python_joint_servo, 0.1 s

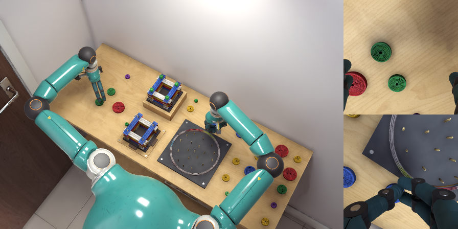R joints 125 45 -72 90 100 -97 -55, 519 -28 94, 1 0 -100, -62 78 -1, 0, tips 0 -5 145, 12 4 146, -12 4 147. L joints 111 115 -82 96 -74 89 60, 426 541 78, -1 1 -100, 59 81 0, 126, tips 0 75 146, 12 -74 147, -12 -74 147. Torso joints 343. Base. Camera -199 -310 1612, 39 27 -88, 54 -84 -2
right.servo_j([2.181, 0.793, -1.250, 1.576, 1.743, -1.686, -0.956])
right.gripper.move(0.000)
right.move_thumb(0.000, -0.005, 0.145)
right.move_index(0.012, 0.004, 0.146)
right.move_middle(-0.012, 0.004, 0.147)
left.servo_j([1.945, 2.009, -1.434, 1.675, -1.300, 1.556, 1.051])
left.gripper.move(0.126)
left.move_thumb(0.000, 0.075, 0.146)
left.move_index(0.012, -0.074, 0.147)
left.move_middle(-0.012, -0.074, 0.147)
torso.move(0.343)
base.move(0.000, 0.000, 0.000)

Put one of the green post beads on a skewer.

right.servo_j([2.150, 0.853, -1.240, 1.595, 1.731, -1.688, -1.043])
right.gripper.move(0.014)
right.move_thumb(0.000, -0.018, 0.145)
right.move_index(0.012, 0.017, 0.146)
right.move_middle(-0.012, 0.017, 0.147)
left.servo_j([1.945, 2.008, -1.433, 1.675, -1.300, 1.557, 1.052])
